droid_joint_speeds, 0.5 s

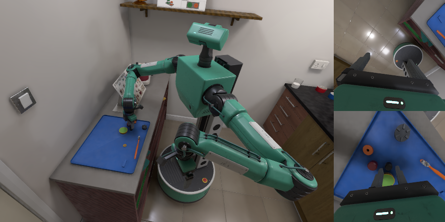R joints 66 39 -90 112 -113 84 54, 485 -137 51, -1 0 -100, -35 94 0, 35. L joints 7 87 9 127 98 -105 38, 390 449 313, 0 0 -100, 0 -100 0, 110. Torso joints 660. Base. Camera 598 732 900, -32 -71 -63, -93 36 7

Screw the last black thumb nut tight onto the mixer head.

[0.00, 0.01, 0.00, 0.00, 0.00, 0.00, -0.01, 0.68, 0.00, 0.01, 0.00, 0.00, 0.00, 0.01, 0.00, 0.00, 0.000, 0.000, 0.000, 0.000]
